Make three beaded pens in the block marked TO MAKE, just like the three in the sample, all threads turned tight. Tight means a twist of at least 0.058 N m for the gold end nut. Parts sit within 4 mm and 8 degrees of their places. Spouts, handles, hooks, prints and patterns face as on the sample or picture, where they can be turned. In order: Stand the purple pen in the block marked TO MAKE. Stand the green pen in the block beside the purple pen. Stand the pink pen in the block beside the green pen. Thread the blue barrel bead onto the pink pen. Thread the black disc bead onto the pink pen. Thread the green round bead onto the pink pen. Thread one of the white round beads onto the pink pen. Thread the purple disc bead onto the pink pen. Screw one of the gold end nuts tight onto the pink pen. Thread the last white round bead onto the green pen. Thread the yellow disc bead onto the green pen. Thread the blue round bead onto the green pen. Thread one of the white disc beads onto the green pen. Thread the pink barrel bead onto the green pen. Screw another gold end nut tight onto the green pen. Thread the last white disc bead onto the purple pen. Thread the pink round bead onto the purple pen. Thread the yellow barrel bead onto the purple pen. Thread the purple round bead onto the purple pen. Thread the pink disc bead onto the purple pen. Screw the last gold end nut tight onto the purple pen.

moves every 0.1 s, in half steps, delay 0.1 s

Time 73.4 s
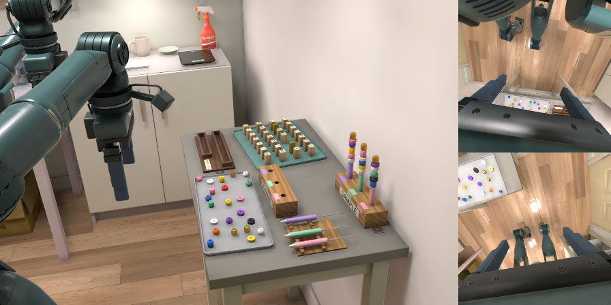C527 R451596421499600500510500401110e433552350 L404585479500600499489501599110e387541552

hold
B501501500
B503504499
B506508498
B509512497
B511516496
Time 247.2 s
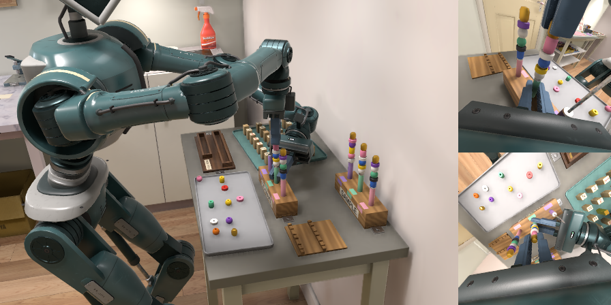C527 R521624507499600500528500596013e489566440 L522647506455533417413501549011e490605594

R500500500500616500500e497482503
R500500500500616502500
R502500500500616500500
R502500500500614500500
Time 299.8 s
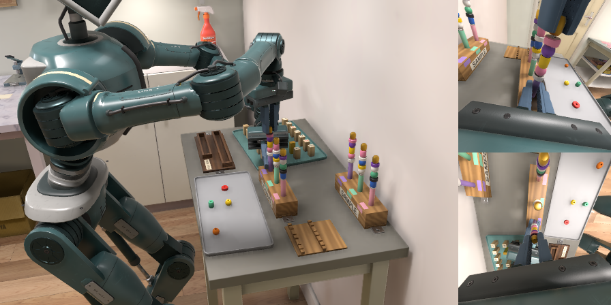C527 R519624522499600500408499461013e491570453 L521647521502533406400501498011e474603626

R500502500500612500500
R500502500500612498500
R500502500500612498500e499484502
R500502500500614500500
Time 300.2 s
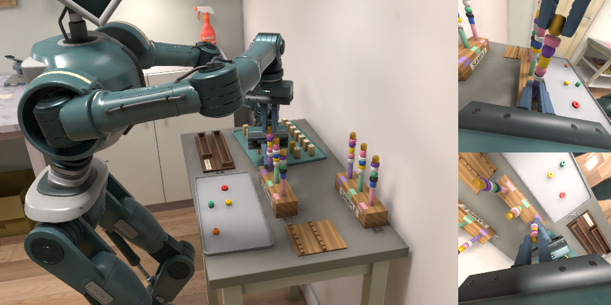C527 R519624522499600500409499540013e491568453 L521647521502533406400501498011e474603626

R500502500500614500500
R500502500500614500500
R500502500500614500500
R500502500500614500500
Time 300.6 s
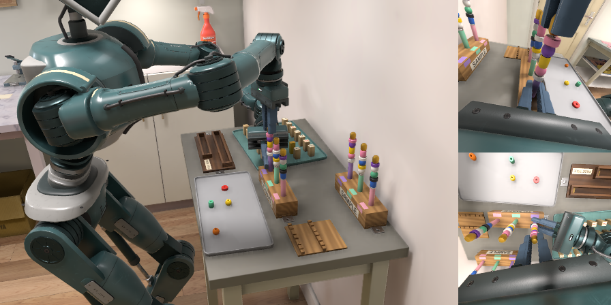C527 R519624522499600500468499595013e491566453 L521647521502534406400501498011e474603626

R502502500498614500500
R502502500498614500500e495480505
R500502500500614500500
R500502498500614498500
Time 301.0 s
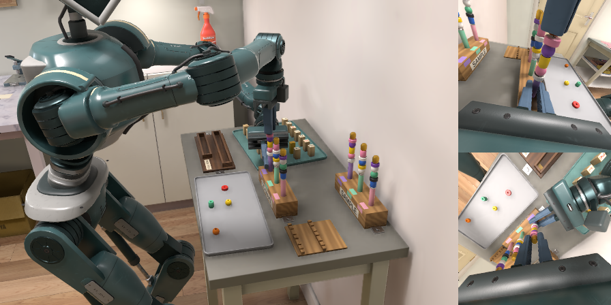C527 R519624522499600500548501588013e490563454 L521647521502534406400500498011e474603626

R500502500500614498500
R500502500500608500500
R500502500500592500500
R502502500500570500500
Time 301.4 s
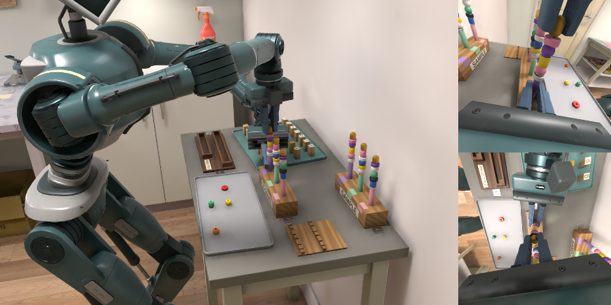C527 R519624522499600500597501525013e489559454 L521647521502534406400501498011e474603626

R502502500500540500500
hold
hold
hold
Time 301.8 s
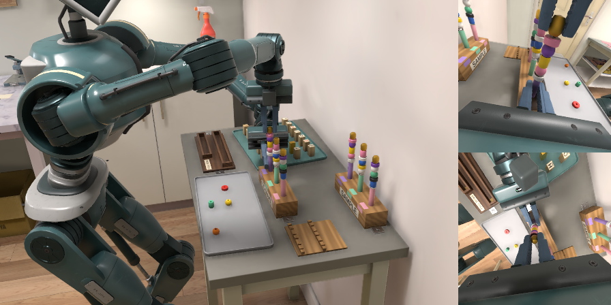C527 R519624522499600500600501492013e489558455 L521647521502534406400501498011e474603626

R500502500500500500510
hold
hold
hold
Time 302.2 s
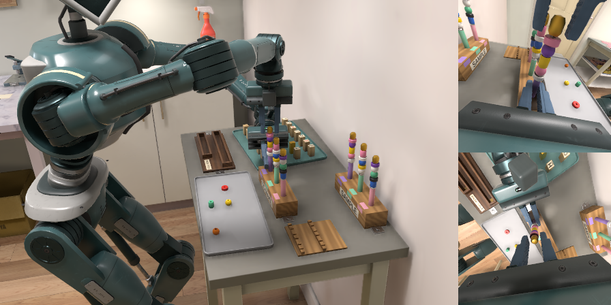C527 R519625522498600500600502492023e489558455 L521647521502534406400501498011e474603626

R500498500500486500500
R500498500500462500500
R500500500500432500500
R500500500500406500500
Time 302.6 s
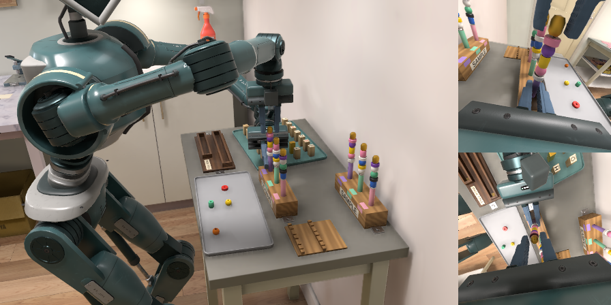C527 R519624522499600500599501510023e489558455 L521647521502534406400501498011e474603626

R500500500500392500500
R500500500500388500500
R500500500500388500500
R500500500500388500500
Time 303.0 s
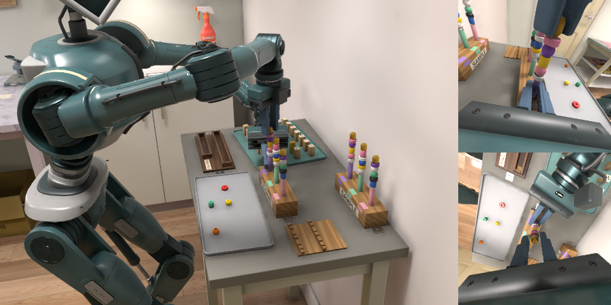C527 R519625522499600500564501577023e490562454 L521647521502534406400501498011e474603626

R498500500500386500500
R498500500500386500500
R500498500500386500500
R500500500500386500500
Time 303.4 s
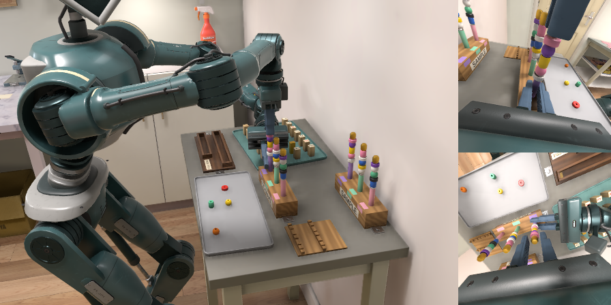C527 R518624522499600500486500599023e491565453 L521647521502534406400501498011e474603626

R500500500500388500500
R500500500500388500500
R500500500500386500500
R500500500500386500500
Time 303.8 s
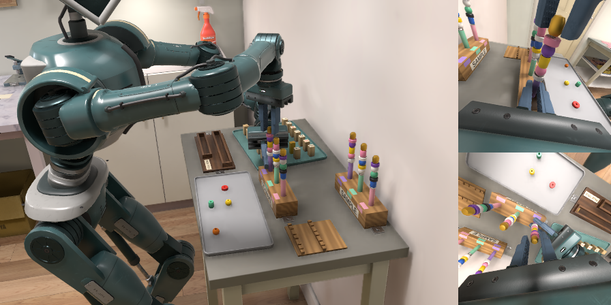C527 R519624522499600500418499558023e491568453 L521647521502534406400501498011e474603626

R500500500500386500500
R498500500500386500500
R498500500500386502500e500502500
R500500500500388500500
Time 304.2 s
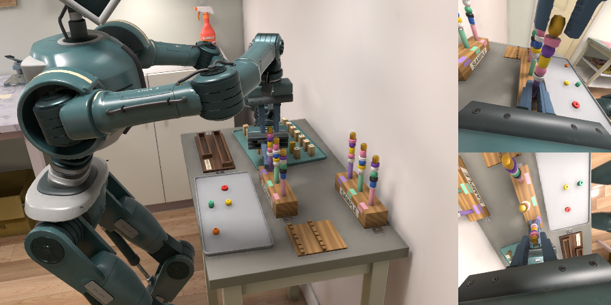C527 R518624522499600500402499478023e492570453 L521647521502534406400501498011e474603626

R500498500500386500500
R500498500500386500500
R500500500500386500500
R500500500500386500500
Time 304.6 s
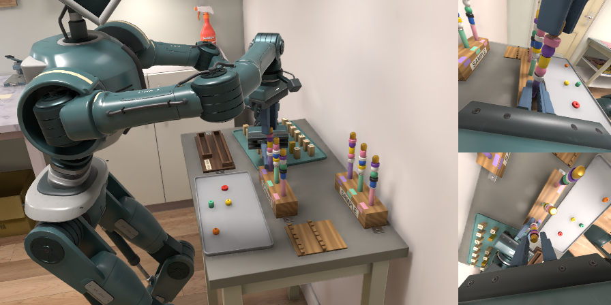C527 R518624522499600500450500414023e492571453 L521647521502534406400501498011e474603626

R500500500500386500500
R500500500500388500500
R500500500500386500500
R500500500500386500500
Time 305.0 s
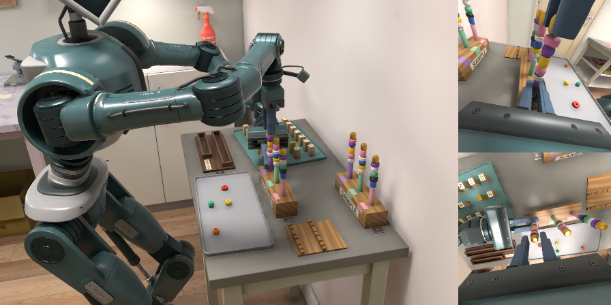C527 R518624522499600500529500404023e492573453 L521647521502534406400501498011e474603626

R500500500500398500500
R498500500500418500500
R498500500500446500500
R500500500500474500500
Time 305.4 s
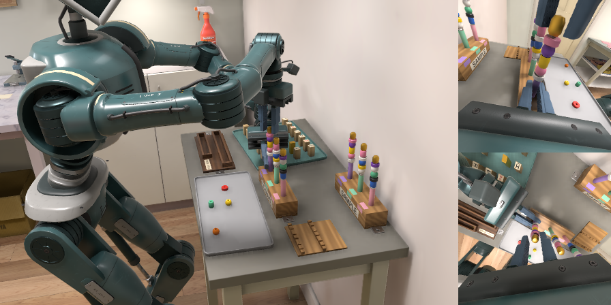C527 R518624522499600500583501444023e492574453 L521647521502534406400501498011e474603626

hold
hold
R500500502500500500484
hold
hold
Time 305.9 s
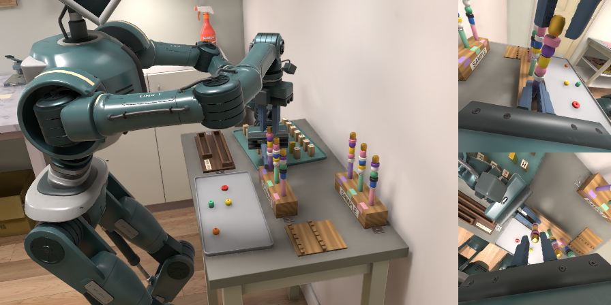C527 R518624522499600500586501449023e492574453 L521647521502534406400501498011e474603626

hold
hold
hold
hold
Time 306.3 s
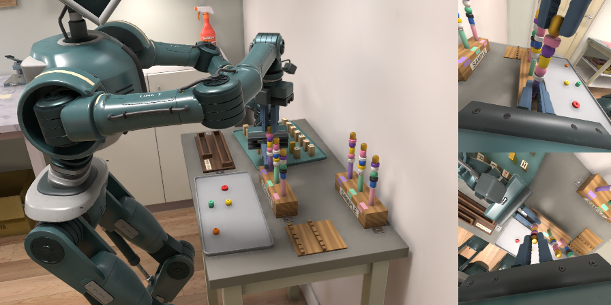C527 R519624522499600500586501449013e492574453 L521647521502533406400501498011e474603626

hold
R498500500500514500500
R498500500500538500500
R498500500500568500500
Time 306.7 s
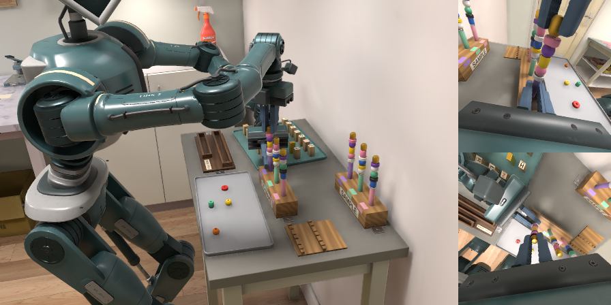C527 R519624522499600500582501443013e492574453 L521647521502533406400501498011e473603626

R498500500500594500500
R498500500500608500500
R500500500500614500500e498486500
R500500498500614500500
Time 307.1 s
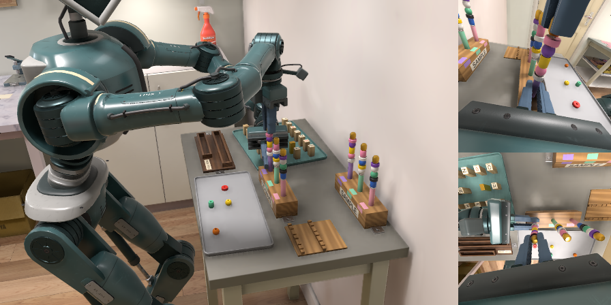C527 R519624522499600500528500404013e492574453 L521647521502533406400502498011e473603626

R500500498500616500500
R498500500500616500500
R498500500500616500500
R498500500500614502500
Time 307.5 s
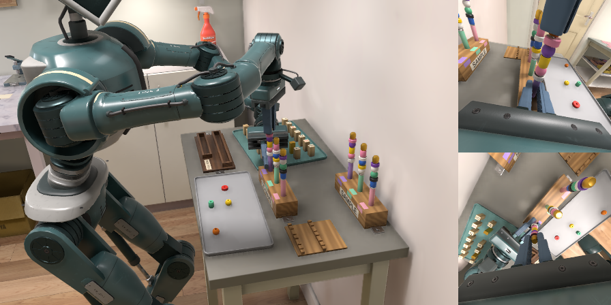C527 R519624522500600500447500415013e492571453 L521647521502533406400501498011e473603626

R500500500500614502500
R500500500500614500500
R498500500500614500500
R498500500500614500500
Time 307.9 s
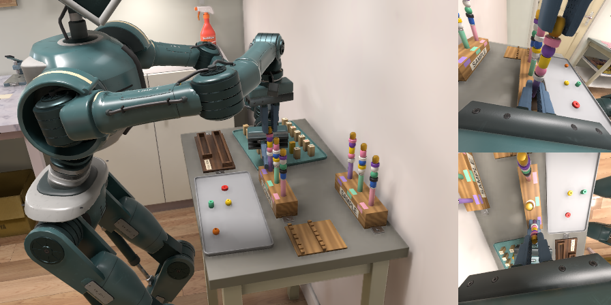C527 R519624522499600500402499482013e491570453 L521647521502533406400501498011e473603626

R500500500500614500500
R500500500500614500500e499486504
R500500500500616500500
R500500500500614500500
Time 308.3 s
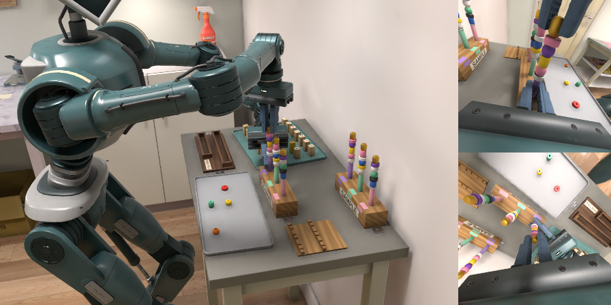C527 R518624522499600500421499561013e491568453 L521647521502533406400501498011e473603626

R500500500500614500500
R500500500500614500500
R500500500498614500500
R500500500498614500500e495478505
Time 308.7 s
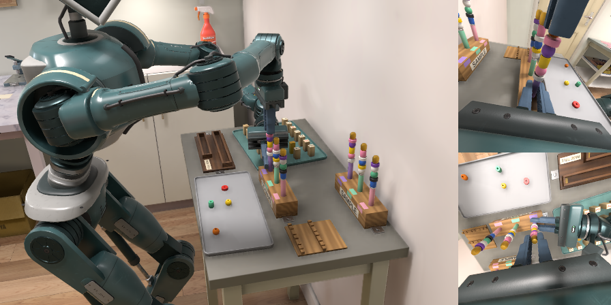C527 R518624522499600501492499600013e491566453 L521647521502533406400501498011e474603626

R500500500500616500500
R500500500500614500500
R500500500500614500500
R500498500498614500500
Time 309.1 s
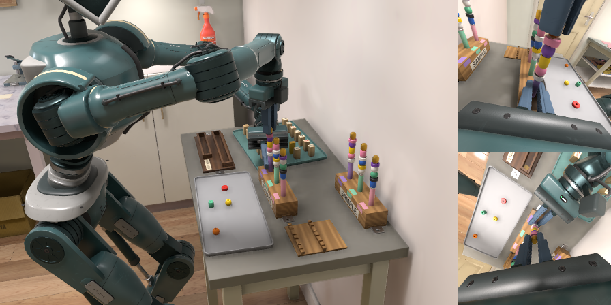C527 R518624522499600501568500573013e490562454 L521647521502533406400501498011e474603626

R500498498498616500500
R500500500500604500500
R500500498500584500500
R500500500500556500500
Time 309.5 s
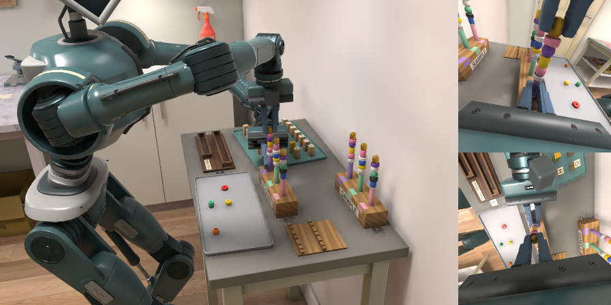C527 R518624522499600500600501505013e489559455 L521647521502534406400501498011e474603626

R500500500500526500500
hold
hold
R500498500500500500510
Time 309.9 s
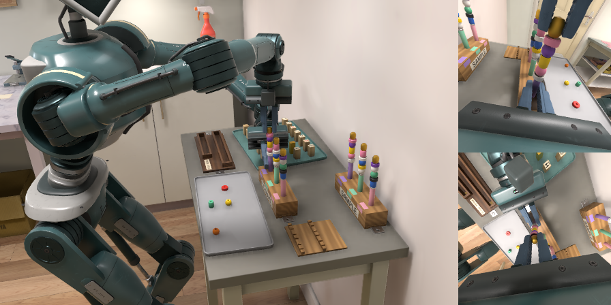C527 R518625522499600500599501486013e489558455 L521647521502534406400501498011e474603626

hold
hold
hold
R500500500500496500500
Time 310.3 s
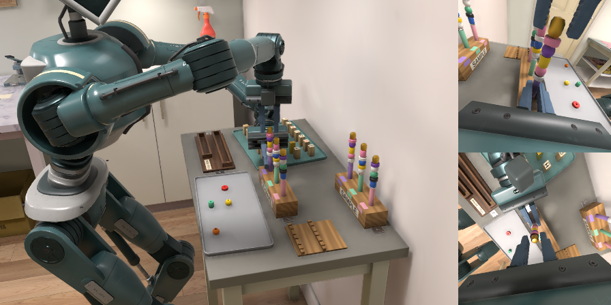C527 R518624522499600500599501486023e489558455 L521647521502534406400501498011e474603626

R500500500500474500500
R500500500500448500500
R500502500500418500500
R500502498500398500500
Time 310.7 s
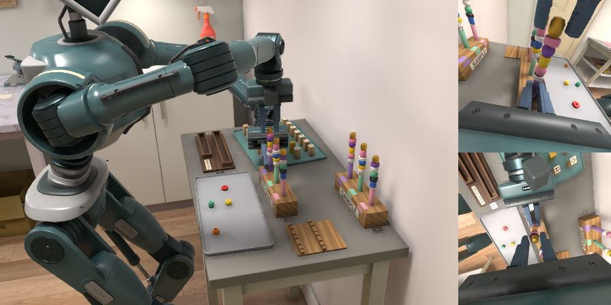C527 R518624522499600500599501512023e489558455 L521647521502534406400501498011e474603626

R500500500500388500500
R500500500500384500500
R498500500500384500500
R500500500500384500500
